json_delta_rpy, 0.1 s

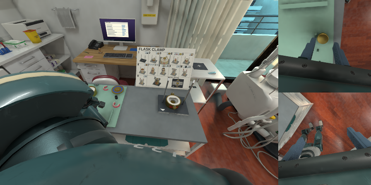R 373 -303 476, 0 0 -100, 0 -100 0, 110. L 138 448 46, -4 0 -100, -94 -33 3, 45. Base. Head 42 45. Camera 90 54 546, 53 47 -71, 67 -74 0

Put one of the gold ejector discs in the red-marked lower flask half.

{"left": {"position": {"x": 0.5, "y": -0.8, "z": -1.1}, "rotation": {"roll": 0.3, "pitch": -0.4, "yaw": 10.5}}}
